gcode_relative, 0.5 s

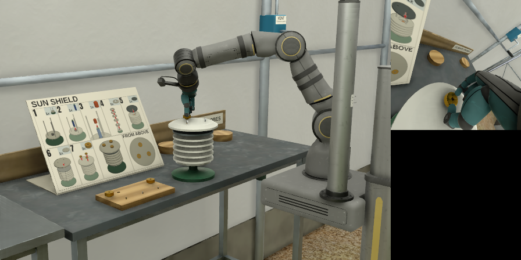R 462 200 1032, -1 1 -100, 54 -84 -1, 11, tips 13 22 91, 15 54 91, 5 37 53. Base. Camera -686 1350 1355, 68 -70 -22, -72 -70 0

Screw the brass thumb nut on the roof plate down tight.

G91 G1 X0.3 Y0.7 Z-0.1 A-0.2 B0.1 C-7.7 S20.8
M100 (thumb) -0.5 -7.6 0.7
M100 (index) -0.9 8.4 0.4
M100 (middle) 0.0 -0.7 4.1
